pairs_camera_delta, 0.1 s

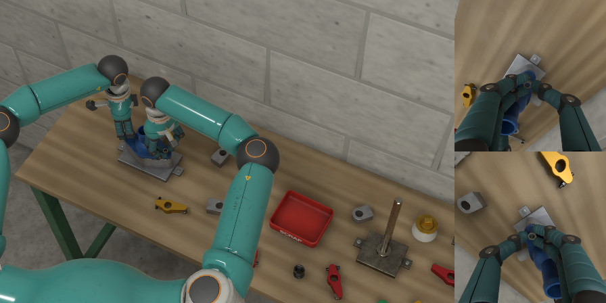R -155 -6 1920, 3 55 83, -86 44 -26, 6, tips 0 -12 146, 12 12 147, -12 10 147. L -256 -57 1942, 3 55 83, -8 -83 55, 2, tips 0 9 145, 12 -10 146, -12 -9 146. Base. Camera 1677, -4 -55 -83

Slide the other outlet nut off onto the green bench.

R: position x=+1 y=+0 z=+1 rotation rx=+0.1 ry=+0.1 rz=-0.1 grip=-6 thumb thumb_x=+0 thumb_y=+6 thumb_z=-3 index index_x=+0 index_y=-5 index_z=-2 middle middle_x=+0 middle_y=-4 middle_z=-2 | L: position x=+0 y=+0 z=+0 grip=-2 thumb thumb_x=+0 thumb_y=-4 thumb_z=-2 index index_x=+0 index_y=+5 index_z=-2 middle middle_x=+0 middle_y=+3 middle_z=-1
